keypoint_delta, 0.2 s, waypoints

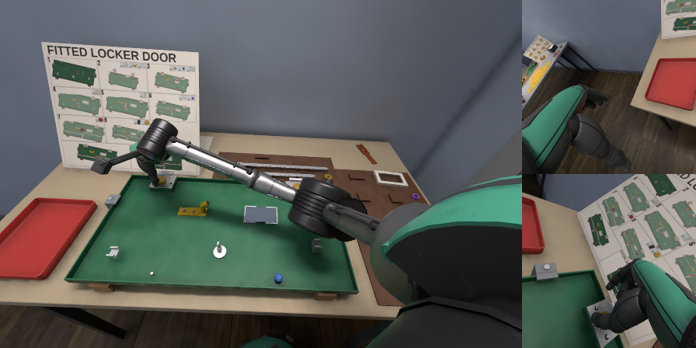R -284 427 418, -9 99 10, -68 -14 72, 29, tips 20 13 125, 15 73 125, 6 43 74, -10 40 66, -22 40 59. L -522 238 27, 0 100 1, 76 1 -65, 96, tips 15 12 123, 21 -106 124, 4 -106 125, -13 -107 122, -28 -104 102. Base. Head -30 40. Camera 498, 4 70 71, 100 -5 0

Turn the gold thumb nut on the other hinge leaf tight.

R502499512494500507506502494t497509499i500500500m500500500r500500500l500500499 L500500501 E500500
